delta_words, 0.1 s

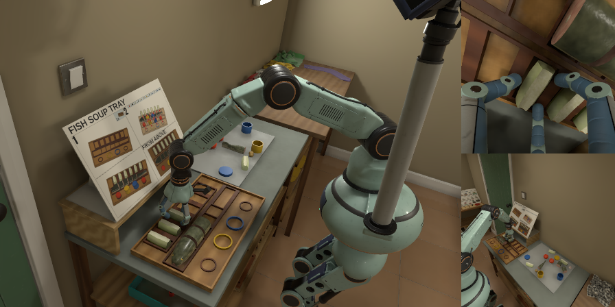R -84 850 851, -1 100 -1, -43 -1 -90, 52, tips 0 -35 147, 30 17 147, -29 17 146. Base. Camera 885, 6 56 83, 99 -11 0

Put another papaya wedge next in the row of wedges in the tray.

R right 4 up 14 near 1 open 5t500498500i503502500m497502501
